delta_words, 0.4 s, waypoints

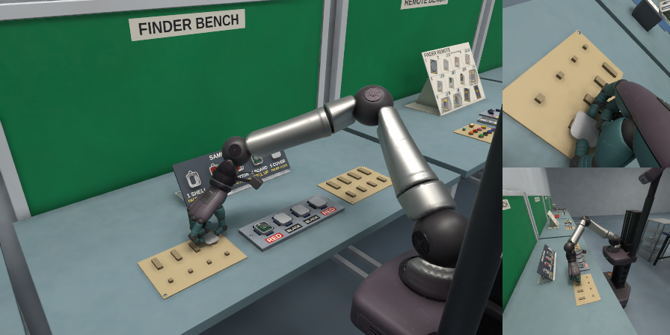R -115 619 806, 0 100 0, -73 0 -68, 19, tips 17 23 107, 17 70 108, 6 43 74, -10 40 66, -21 39 60. Base. Camera 625, -1 46 89, 100 1 0

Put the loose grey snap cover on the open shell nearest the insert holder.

R right 1 up 7 away 1 tipaway 0 close 5t500503498i500495498m500500496r500500496l501500497 B500500500
